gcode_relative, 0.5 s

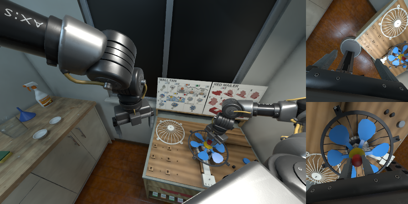R 318 -503 1023, 0 -1 -100, -100 -6 0, 28. L 382 -61 1302, 0 0 -100, 0 -100 0, 110. Base. Head -22 39. Camera 129 -32 1637, 72 -29 -63, -37 -93 0

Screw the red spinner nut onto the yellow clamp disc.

T1 G91 G1 X-0.6 Y0.4 Z-14.0 A0.0 B0.1 C-10.9 S0.0
